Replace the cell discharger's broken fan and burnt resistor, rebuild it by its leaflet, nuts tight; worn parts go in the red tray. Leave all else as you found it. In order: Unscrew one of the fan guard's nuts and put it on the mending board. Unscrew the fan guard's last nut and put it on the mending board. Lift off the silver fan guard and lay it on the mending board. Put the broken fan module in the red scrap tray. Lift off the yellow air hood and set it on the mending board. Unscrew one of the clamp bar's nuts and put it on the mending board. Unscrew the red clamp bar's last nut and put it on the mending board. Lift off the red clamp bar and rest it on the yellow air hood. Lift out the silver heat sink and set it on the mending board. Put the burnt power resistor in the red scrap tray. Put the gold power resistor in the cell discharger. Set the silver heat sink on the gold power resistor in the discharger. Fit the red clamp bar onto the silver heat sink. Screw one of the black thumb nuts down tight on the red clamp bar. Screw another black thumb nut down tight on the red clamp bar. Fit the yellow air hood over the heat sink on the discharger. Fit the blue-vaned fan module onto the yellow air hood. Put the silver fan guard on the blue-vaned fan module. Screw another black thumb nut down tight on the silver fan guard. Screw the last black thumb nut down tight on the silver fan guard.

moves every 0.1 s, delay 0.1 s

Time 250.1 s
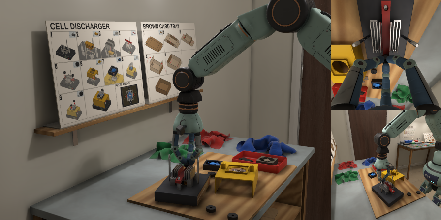C511 R516599550499600500450500587009t500487647i511504646m490507646e578491509

R501509500500562499500i500509502
R501509500499563499500i500510503m494499503
R502509500499561499500i501509503
R502509499499562499500i502509503
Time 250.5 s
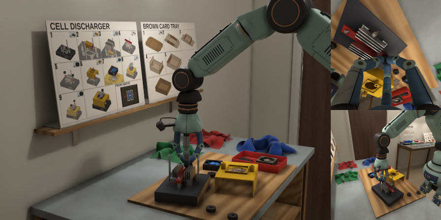C511 R516599550499600500537500593008t500486647i509505646m492510646e578491509

R502509499499561499500i503510503
R502509499500561499500i504510503m490497504
R501509498500561499500
R501509498499561499500i505510504m488497504
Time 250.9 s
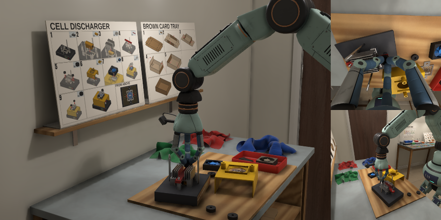C511 R516599550499600501596500529007t500487647i508506645m494509645e578491509

R501509498499556499500i505510504m487497504
R501509498499536499500i506510504m486496504
R500509498499515500500
Ri507510504m486497504
